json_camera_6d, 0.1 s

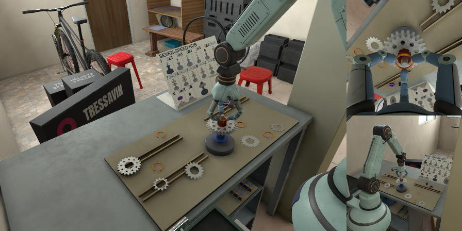R 185 7 859, 4 81 58, -88 -25 41, 36, tips 0 -27 133, 23 13 133, -22 13 132. Base. Camera 1490, -4 -81 -58
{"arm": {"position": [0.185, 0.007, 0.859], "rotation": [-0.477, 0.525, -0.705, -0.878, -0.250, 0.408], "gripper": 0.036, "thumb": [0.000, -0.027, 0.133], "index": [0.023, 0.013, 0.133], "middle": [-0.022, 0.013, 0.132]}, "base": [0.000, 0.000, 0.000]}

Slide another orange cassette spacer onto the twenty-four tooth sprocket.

{"arm": {"position": [0.185, 0.009, 0.861], "rotation": [-0.477, 0.525, -0.705, -0.878, -0.250, 0.408], "gripper": 0.022, "thumb": [0.000, -0.019, 0.129], "index": [0.011, 0.007, 0.126], "middle": [-0.011, 0.007, 0.126]}, "base": [0.000, 0.000, 0.000]}
